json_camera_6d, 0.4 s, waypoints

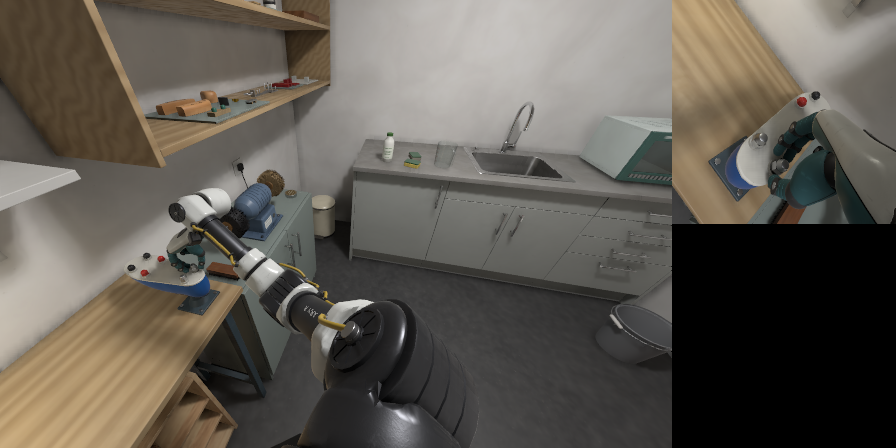R -415 123 687, -1 80 60, -99 9 -13, 22, tips 15 28 124, 24 65 125, 6 65 125, -10 40 66, -21 39 59. Base. Camera 1535, 1 -80 -60
{"arm": {"position": [-0.415, 0.123, 0.687], "rotation": [0.155, 0.597, -0.787, -0.988, 0.089, -0.127], "gripper": 0.022, "thumb": [0.015, 0.028, 0.124], "index": [0.024, 0.065, 0.125], "middle": [0.006, 0.065, 0.125], "ring": [-0.010, 0.040, 0.066], "little": [-0.021, 0.039, 0.059]}, "base": [0.000, 0.000, 0.000]}

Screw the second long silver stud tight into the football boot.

{"arm": {"position": [-0.416, 0.122, 0.686], "rotation": [0.638, 0.461, -0.617, -0.770, 0.375, -0.517], "gripper": 0.022, "thumb": [0.015, 0.028, 0.124], "index": [0.024, 0.065, 0.125], "middle": [0.006, 0.065, 0.125], "ring": [-0.010, 0.041, 0.066], "little": [-0.021, 0.039, 0.059]}, "base": [0.000, 0.000, -0.001]}
